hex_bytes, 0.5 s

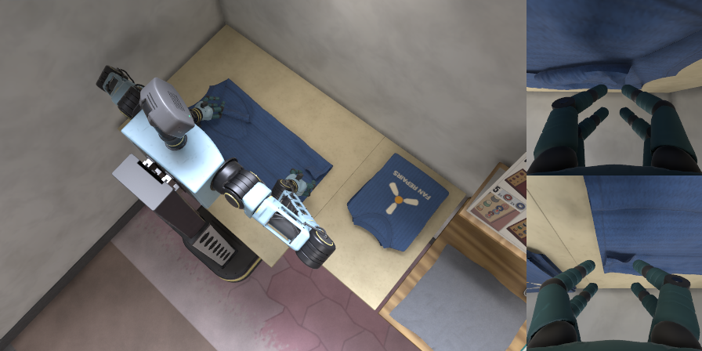R 13 1601 534, 37 82 44, -76 0 65, 49, tips 19 -33 131, 19 33 131, -19 33 131, -19 -32 131. L -349 1633 913, 54 57 63, -76 0 65, 18, tips 19 17 131, 19 -17 131, -19 -16 131, -19 16 131. Base. Camera 1700, -9 94 33, 100 9 0

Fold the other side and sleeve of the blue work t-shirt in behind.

8008008008008008008DF80080080080080080080080080080080080082B8017D08038307F9B2C80084E8018007AB7FC8007AE800800853800800800800
